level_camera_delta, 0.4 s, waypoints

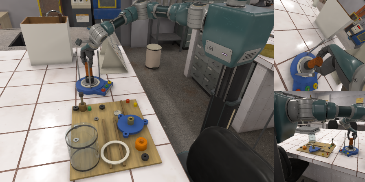R -255 489 1005, 0 100 0, -69 0 72, 32, tips 15 22 124, 24 69 125, 6 70 125, -10 43 56, -22 42 51. Base. Camera 644, 2 55 84, 100 -4 0

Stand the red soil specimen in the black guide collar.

R501506500500500500485t501512498i499493499m500494498r500500500l501499501 B500500500
